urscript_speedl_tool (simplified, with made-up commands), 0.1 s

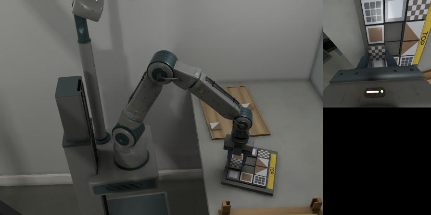R 278 1044 995, 0 100 -1, 95 0 -32, 46. Base. Camera 1096, -2 61 80, 100 3 0

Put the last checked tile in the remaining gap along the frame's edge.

speedl(in_tool([-0.001, 0.001, 0.017, 0.00, 0.00, 0.00]), a=5)
rq_move(157)
set_base([0.000, 0.000, 0.00])
